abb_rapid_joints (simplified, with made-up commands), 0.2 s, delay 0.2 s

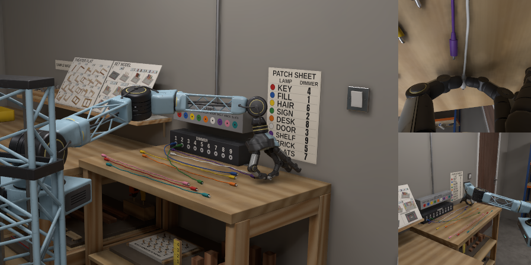R joints 5 78 -84 72 68 77 -37, 668 -586 13, -10 -22 -97, 79 -61 6, 4, tips 0 -16 157, 30 126 155, 0 11 160, -30 125 156. Torso joints 408. Base. Camera -1297 -1089 573, 91 37 -19, 38 -93 1
MoveAbsJ [5.1,78.1,-84.1,71.8,68.1,77.2,-36.6], v10, fine, tool0;
g_MoveTo 3.7;
Set_thumb [0.0,-16.4,156.6];
Set_index [30.3,126.5,155.0];
Set_middle [0.0,10.6,159.7];
Set_ring [-30.3,125.5,156.3];
Set_torso [408.4];
Set_base [0.0,0.0,0.0];

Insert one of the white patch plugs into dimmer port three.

MoveAbsJ [5.5,75.8,-88.9,73.8,65.0,78.2,-41.2], v300, fine, tool0;
g_MoveTo 0.0;
Set_thumb [0.0,4.7,142.9];
Set_index [30.3,126.2,155.3];
Set_middle [0.0,-23.3,132.8];
Set_ring [-30.3,126.0,155.9];
Set_base [0.1,0.0,0.0];
